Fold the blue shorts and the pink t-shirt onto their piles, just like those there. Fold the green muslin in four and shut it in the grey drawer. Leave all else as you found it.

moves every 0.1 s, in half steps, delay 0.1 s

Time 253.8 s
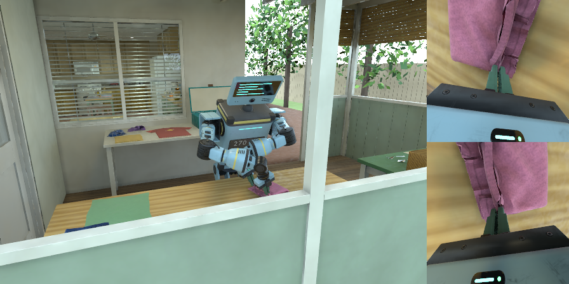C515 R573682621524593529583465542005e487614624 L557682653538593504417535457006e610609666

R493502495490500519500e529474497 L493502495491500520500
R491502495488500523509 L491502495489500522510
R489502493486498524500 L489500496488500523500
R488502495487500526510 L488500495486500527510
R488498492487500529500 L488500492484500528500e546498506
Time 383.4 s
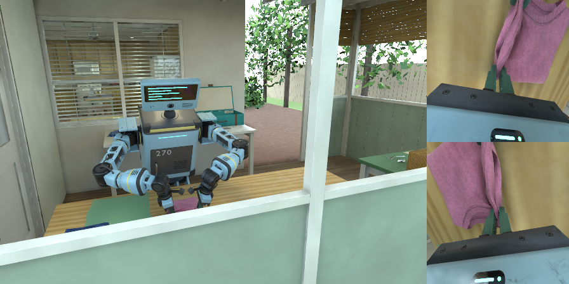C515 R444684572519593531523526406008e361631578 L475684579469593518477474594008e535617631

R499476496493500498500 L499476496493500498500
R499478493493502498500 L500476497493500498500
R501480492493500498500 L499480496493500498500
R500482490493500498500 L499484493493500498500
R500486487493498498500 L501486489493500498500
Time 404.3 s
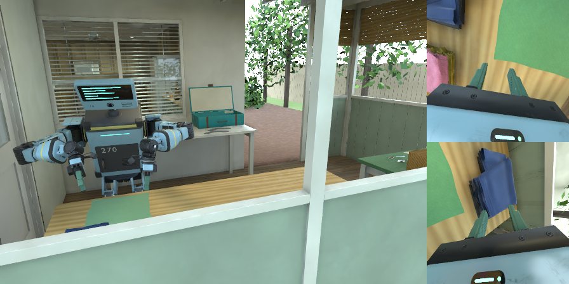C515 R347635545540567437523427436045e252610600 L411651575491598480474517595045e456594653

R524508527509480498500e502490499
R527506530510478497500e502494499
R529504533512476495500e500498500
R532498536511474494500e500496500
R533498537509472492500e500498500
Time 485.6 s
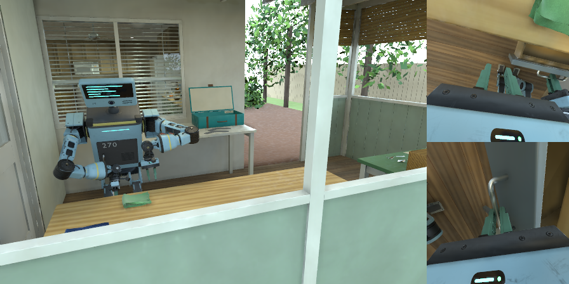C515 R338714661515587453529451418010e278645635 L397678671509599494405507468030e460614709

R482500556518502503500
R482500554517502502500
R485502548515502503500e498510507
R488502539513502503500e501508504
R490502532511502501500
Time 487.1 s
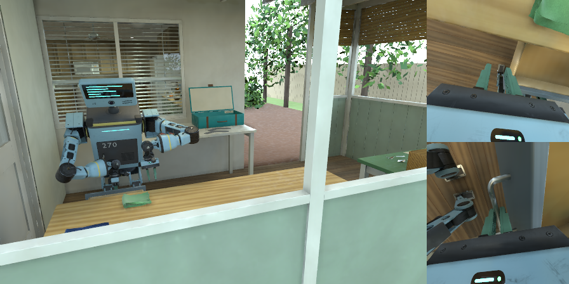C515 R330714685507597478533477408010e277652639 L397678671509599494405507468030e460614709

R490500529513502503500
R493500526511502501500
R492500525510502500500
R493500524508502501500e498504504
R493500524508502501500e500504503
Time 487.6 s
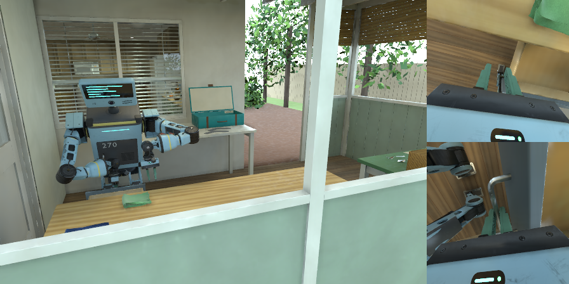C515 R328714692504599487533486407010e277654641 L397678671509599494405507468030e460614709

R494500521508502501500e498506504
R494500521508502501500e497508505
R495500519507502502500e497506505
R495500519507502502500
R494500518507502502500
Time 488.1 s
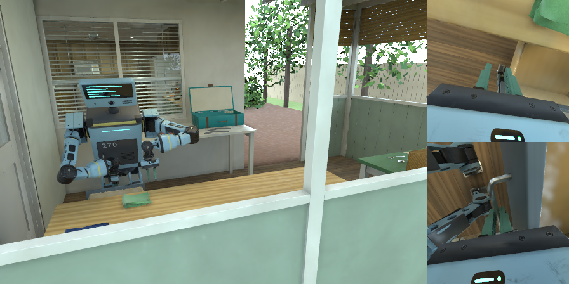C515 R326714697502600492533492406010e277656642 L397678671509599494405507468030e460614709

R496500517507502499500
R496500517507502499500
R497500515506502501500
R496500514506502501500
R497500513506502501500
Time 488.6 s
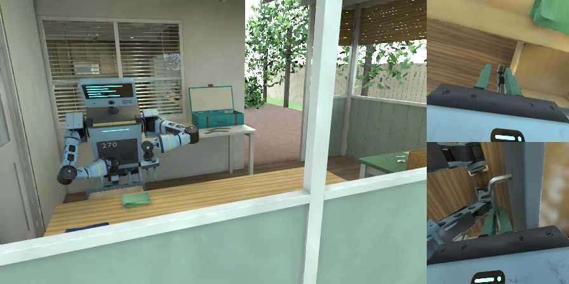C515 R325714701501600497533497406010e276657643 L397678671509599494405507468030e460614709

R497500513506502501500
R498500510
R499500506503502500500
hold
hold
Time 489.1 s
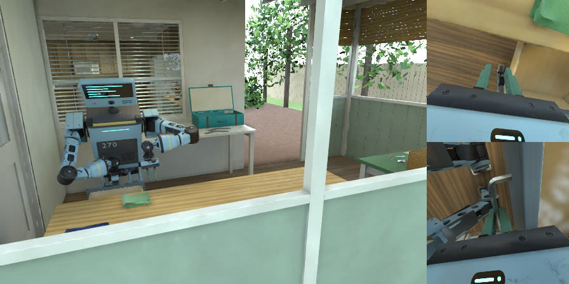C515 R324714703500600500533500406010e276658643 L397678671509599494405507468030e460614709

R501500502502502499510
hold
hold
R500502497500502500500
R500500497
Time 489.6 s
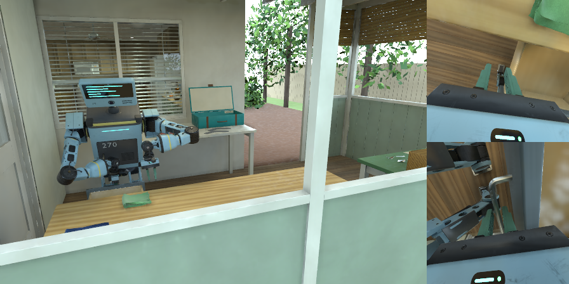C515 R324714703500600500533500405020e275658644 L397678671509599494405507468030e460614709

R500496500
R500490500
R500480500503500500500
R498472501504500502500
R498468501504500502500
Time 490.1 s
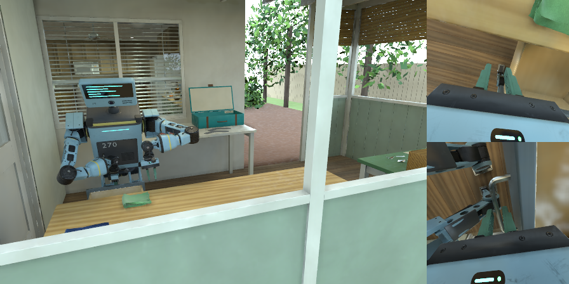C515 R324710703499600502532502405020e276657643 L397678671509599494405507468030e460614709

R500466503505500503500
R498466501507500502500
R498466501507500502500
R500468500507500502500e505484488
R502470499508500504500
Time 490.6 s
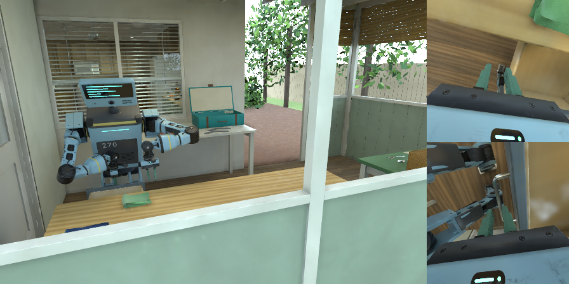C515 R324700703498600508532508406020e277654640 L397678671509599494405507468030e460614709

R502470496508498504500
R501470494511500504503
R501472492510500502500
R503472487507500502505
R508474481501500502500 L500498497500502500500
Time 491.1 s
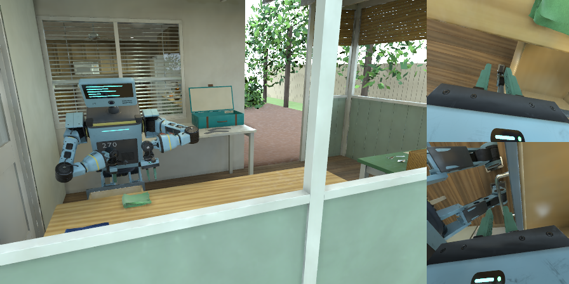C515 R325692701495598516532517407025e275650637 L397678671509599494405507468030e460614709

R511476473499500498504 L501498492500506500503
R517476460496500495500 L501496486500510500500
R522478451495500494503 L502494480500514500500
R526478443493500495500 L504492473498520501500
R528480436493500495504 L504490471498524501500
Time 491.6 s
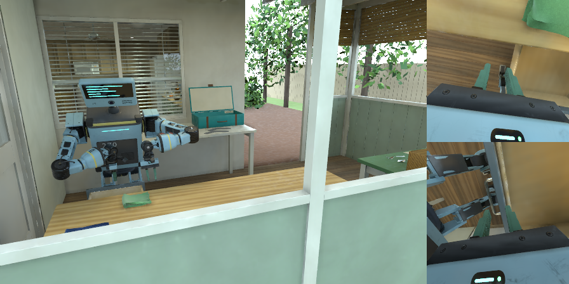C515 R330685690498599513532513406032e274642632 L397677667508599492402506480033e460613708

R531480431494500492500 L506488467500526500500
R533480429494502492504 L504488461500528500503
R531482431495502494500 L504490458500530503500
R534482431495500494500 L504490458500532503503
R534482431496500495500 L506490457498532501500
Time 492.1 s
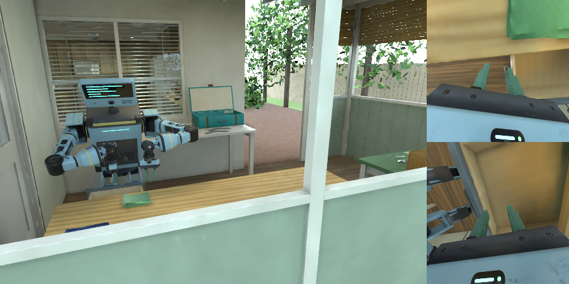C515 R339680670505600508532506406040e270634628 L398674656504599491400505508038e459611706

R534482431496500495500 L504490455498532501500
R537482428498500494500 L506492457498534501500e494484487
R542480425498500494503 L504492458498534501500e494486487
R543482423498500494500 L503494459498530501500
R543482423498500494500e512474493 L503498459498528501503
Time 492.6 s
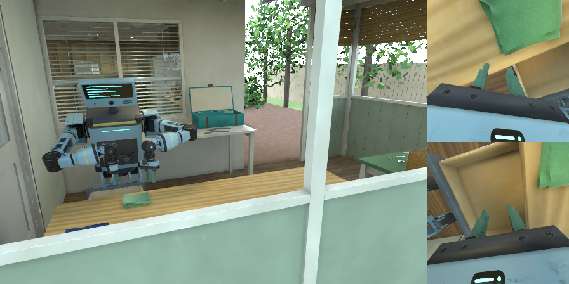C515 R349674650510599506533503405043e270628626 L400671644500599489407504538038e457608702

R542486425498500494500 L504500461501528502500
R542488425496500495503 L504500461501528502500
R537492431 L503502459498528501500
R535494435499502498500 L500504456498528501500
R532498438 L500506456500530503500
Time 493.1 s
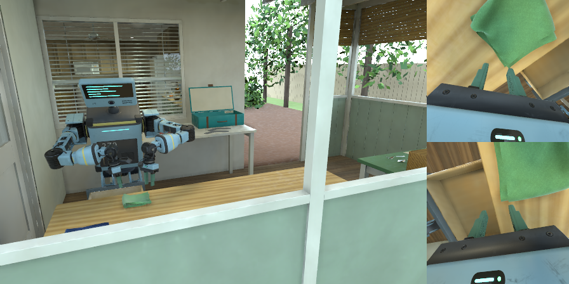C515 R360671630512599505532501405046e276624625 L400672632495599490421502561041e453609697

R530502439 L502506455500532503503
R530504439 L503506453500532503500
R531506441 L500506453501530502500
R530508442500500500500 L499506454501528502500
R527508444 L500506456500528503500
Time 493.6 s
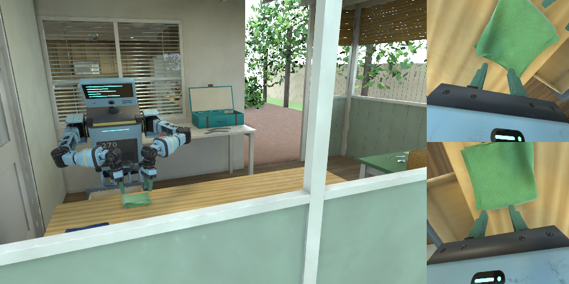C515 R368673614513599505532501405046e286622626 L400673620490599493442500581044e447611689

R527508447500500500500 L501508460500528503500
R525508451 L501508463500526500500
R523508458500500500500 L501506466500522500500
R521508462 L500504472500518503503
R517506468 L501504476498516501500e480496482
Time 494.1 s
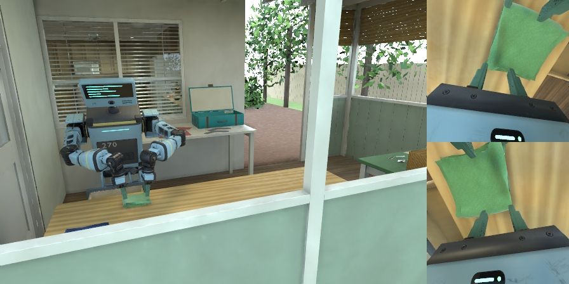C515 R374675601512599506532502405046e298620629 L401675610486599496462498593044e439613683

R513504474 L500504482500512500500
L500500490500506500500
R502500496500500500500
hold
hold
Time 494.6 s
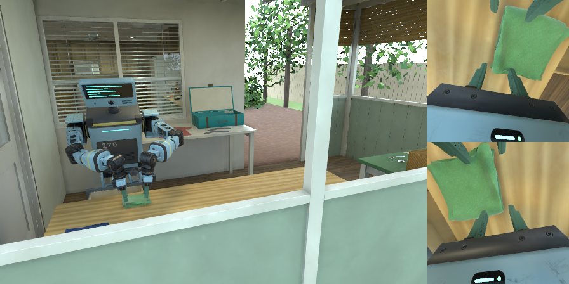C515 R376675598512599506532502405046e302619631 L401676607486599497468498595047e437612681

hold
hold
R500510500 L500510500
R502522499501500502500 L500522497502500499500
R503530497 L499530496503500497500
R502532496501500502500 L497532497
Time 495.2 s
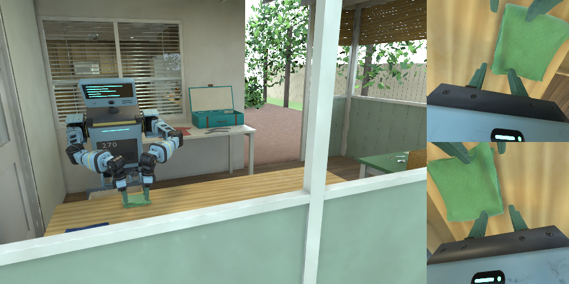C515 R376678598512599507532503405046e303621632 L400679607487599498468498595047e435614680

R500532497 L497532500502500499500
R500528500501500502500 L499528498
R500520500 L500520497
R502514499 L500514500
R502512499 L500510500
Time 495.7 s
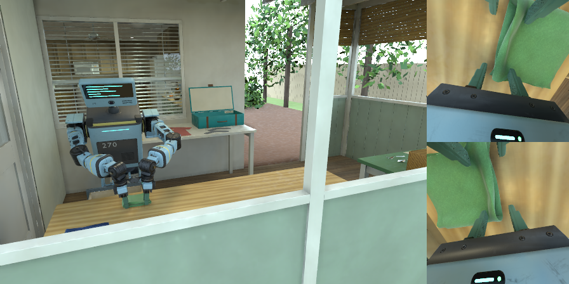C515 R376686597510599508532504405046e307623634 L400686606487599499468497595047e433617679

R500510500 L500510500
R500508500 L500508500
R500506500 L500506500
hold
R500504500
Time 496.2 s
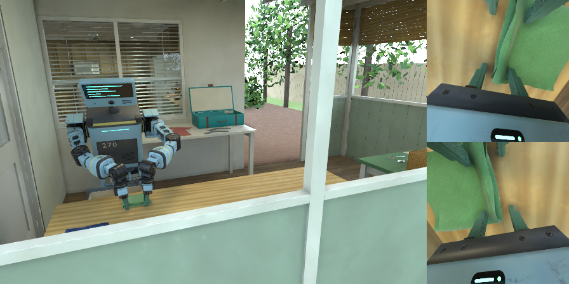C515 R377687597510599508532504405046e307624635 L400688607487599499468497595047e433618679

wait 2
R498504501500500500497 L500506503500500500496
R498504504 L500506503501500502493
R498504504500500500496e495496494 L498506504
R498504501500500500493 L500506503500500500496
R498504501 L500506503
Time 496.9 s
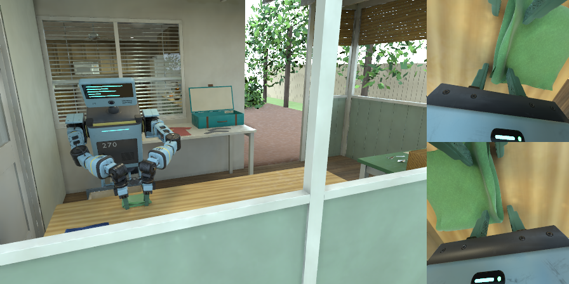C515 R376687598510599508532504405036e306623634 L400688607487599500468496595036e433618679

R500504503501500502496 L500506503502500499496
R498504504 L499506506
R498504504500500500496 L499506506500500500497
R498504504
R500504503503500500497 L500506503501500502496
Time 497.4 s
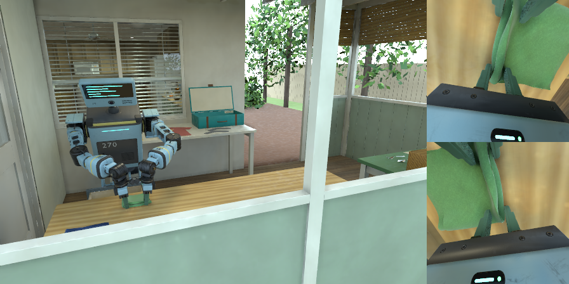C515 R376687599510599508532504405029e305624634 L400688608487599500468496595029e434618679

R498504504 L499506506
R498504504501500502496 L499506506503500500496
R498504504 L499506506
R498504504503500500496 L499506506503500500495
R498504504 L499506506
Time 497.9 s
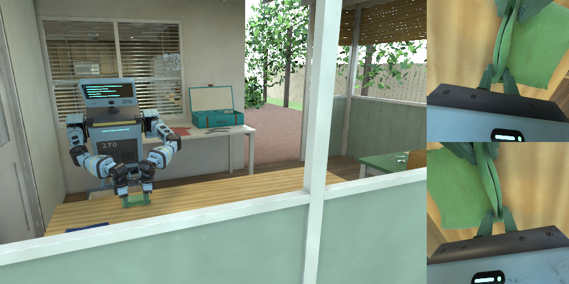C515 R376687600509599510532506406019e305624634 L399688609487599502468494594019e434618680

R498504504503500500491 L499506506501500502491
R497504505504500502491 L499506506503500500491
R497504505504500502494 L501506507506500501493
R498504504501500502495 L499506506504500502493
L501506504501500502495
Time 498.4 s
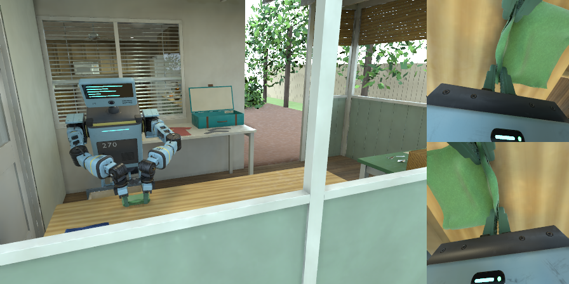C515 R375687601509599512532509406004e305624634 L399688610486599504468491594011e433619679

L503506503500500500495
L501506502502500499495
hold
hold
hold
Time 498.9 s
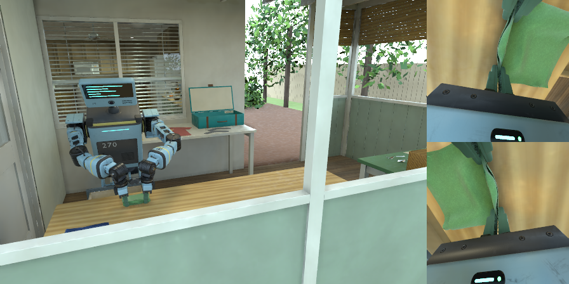C515 R375687601509599512532509406004e305624634 L399688610486599504468491594005e433619679

hold
R498494504500500500500 L501496504499500498490
R496484508499500498500 L499484508497500500500
R495472509496500498500 L497472513494500499500e522478508
R495466512494500499500 L495464512494500499500
R495464512494500499500 L497462513496500498500
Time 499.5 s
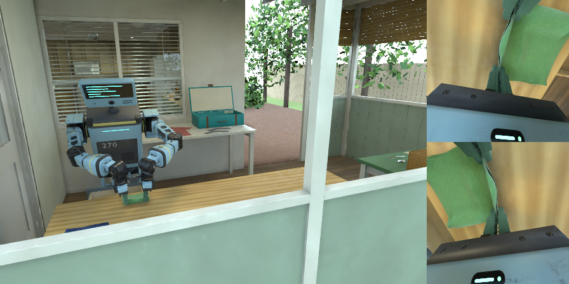C515 R375683603509599510532506406004e300623631 L398683612486599502468494595003e438615682

R495464512495500497500 L496464511495500497500
R495470509496500498500 L496472508496500498500
R495478507497500500500 L496478508497500500500
R499490506 L499488506
hold
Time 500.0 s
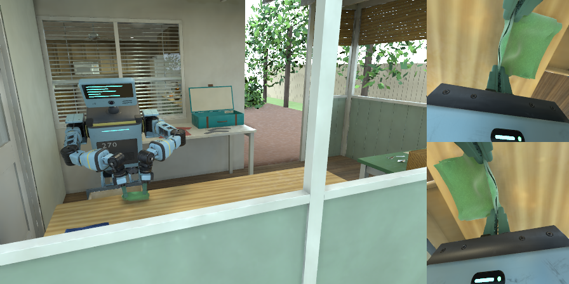C515 R374675606511599506532502405004e295621628 L397675615488599498468498595003e441611684

R500500500
hold
hold
hold
R498492504 L498492504
R495482509 L498482510499500498500
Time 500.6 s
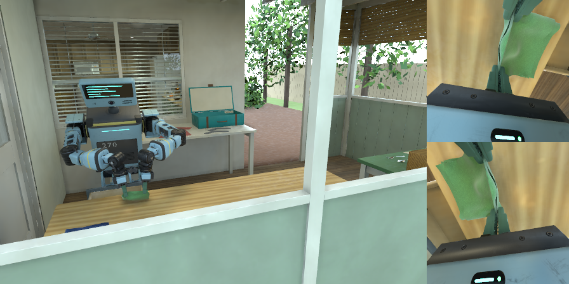C515 R374674606511599506532502405004e295621628 L397674615488599498468498595003e441611684

R495474512497500500500 L496472514
R493468516 L494468518497500500500
R492466519497500500500e482482491 L494466518497500500500
R492466519e482480491 L492464519
R491464520499500498500 L494464521499500498500
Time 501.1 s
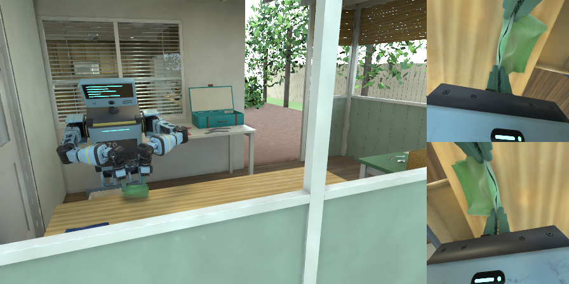C515 R372666611511599503532499405004e291617626 L395666620488599496468501595003e445607687

R492466522499500498500 L492466522497500500500
R491468520497500500500 L492468522497500500500e512478511
R491468520497500500500 L492470522
R489468522497500500500 L489470522499500498500
R488472523497500500500 L488470523496500498500
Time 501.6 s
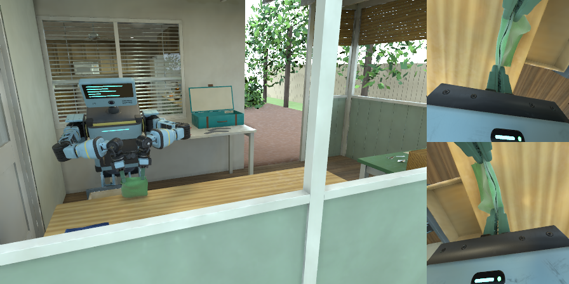C515 R369656617513599501532497405004e287613625 L393657626489599493468503595003e448602690

R486472524497500500500 L488470523
R483472524497500500500 L486472524497500500500
R483476524497500500500 L483476524497500500500
R483482524497500500500 L483484524496500498500
R479490522496500498500 L481490524
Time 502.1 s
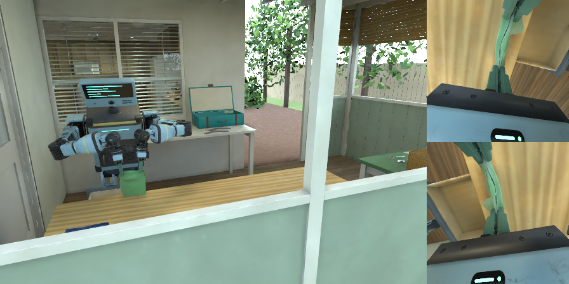C515 R365649623514599497532493406004e283611623 L388650633490599489468507594003e450599692

R475492523 L478490523496500498500
R469494523497500500500 L471492521496500498500
R465494521496500498500 L465494521496500498500
R462496520496500498500 L462494520496500498500e487486487
R460496520496500498500 L460494520496500498500
